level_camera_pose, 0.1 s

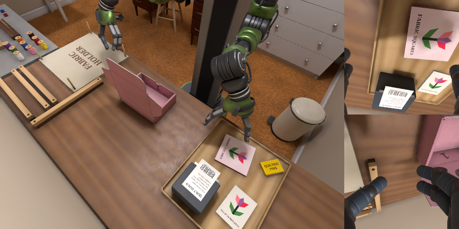R -269 513 687, 3 85 -52, 84 -31 -46, 39, tips 0 -28 145, 12 28 147, -12 27 147. L 198 555 293, -10 97 -21, 87 -2 -49, 126, tips 0 75 145, 12 -74 146, -12 -74 147. Base. Camera 690, 1 84 54, 100 -1 0
R433628422503585448584469454039t500500500i500500500m500500500 L549639323490597479587498451126t500500500i500500500m500500500 B500500500

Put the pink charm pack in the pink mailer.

Ri500499499 L562646315499600496587499451126i500501500
